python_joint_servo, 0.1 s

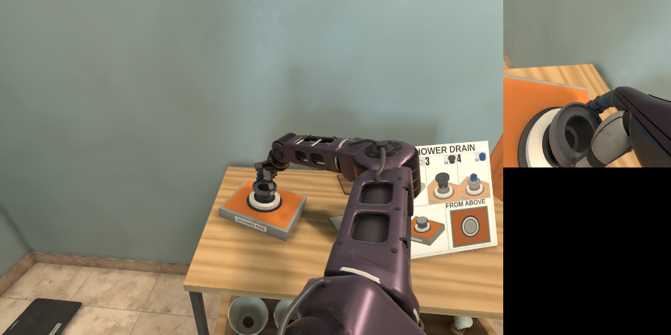R joints 38 104 -57 75 93 -40 23, 346 -663 100, 1 1 -100, 74 -67 0, 75, tips 10 -4 105, 21 85 106, 6 81 106, -8 34 49, -18 33 44. Torso joints 616. Base. Head -62 29. Camera 90 -83 524, 41 -77 -49, -88 -47 0
arm.servo_j([0.657, 1.813, -0.992, 1.316, 1.617, -0.701, 0.397])
arm.gripper.move(0.075)
arm.move_thumb(0.010, -0.004, 0.105)
arm.move_index(0.021, 0.085, 0.106)
arm.move_middle(0.006, 0.081, 0.106)
arm.move_ring(-0.008, 0.034, 0.049)
arm.move_little(-0.018, 0.033, 0.044)
torso.move(0.616)
base.move(0.000, 0.000, 0.000)
head.move(-1.086, 0.509)

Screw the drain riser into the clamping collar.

arm.servo_j([0.550, 1.762, -0.824, 1.380, 1.234, -0.955, 1.044])
arm.gripper.move(0.060)
arm.move_thumb(0.016, 0.036, 0.104)
arm.move_index(0.019, 0.067, 0.108)
arm.move_middle(0.005, 0.066, 0.105)
arm.move_ring(-0.009, 0.034, 0.049)
arm.move_little(-0.018, 0.034, 0.043)
